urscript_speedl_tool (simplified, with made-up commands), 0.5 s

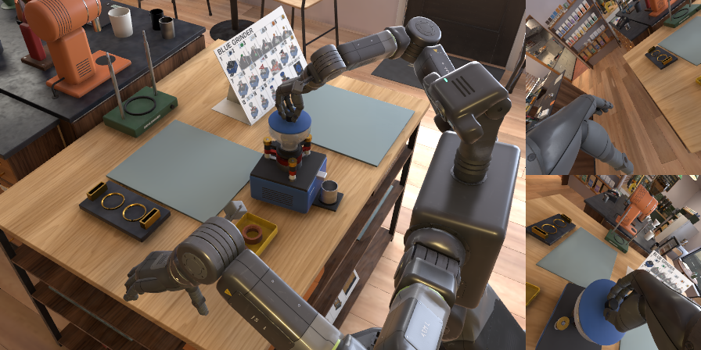R 56 853 1165, 0 100 -1, -78 1 63, 14, tips 16 32 124, 22 61 125, 4 61 124, -13 57 122, -28 59 110. L -169 734 496, 0 100 0, 90 0 -44, 96, tips 15 12 123, 21 -106 124, 4 -106 125, -13 -107 122, -28 -104 102. Base. Camera 1142, -2 68 73, 100 2 0

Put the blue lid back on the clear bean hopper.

right: speedl(in_tool([0.001, 0.001, -0.013, -0.01, 0.00, -0.01]), a=5)
right: rq_move(194)
right: set_thumb([0.000, -0.034, 0.008])
right: set_index([0.003, 0.025, 0.005])
right: set_middle([-0.001, 0.021, 0.004])
right: set_ring([0.000, 0.011, 0.000])
right: set_little([0.000, 0.013, 0.000])
left: speedl(in_tool([0.000, 0.000, 0.000, 0.00, 0.00, 0.00]), a=5)
left: rq_move(0)
left: set_thumb([0.000, 0.000, 0.000])
left: set_index([0.000, 0.000, 0.000])
left: set_middle([0.000, 0.000, 0.000])
left: set_ring([0.000, 0.000, 0.000])
left: set_little([0.000, 0.000, 0.000])
set_base([0.000, 0.000, 0.000])
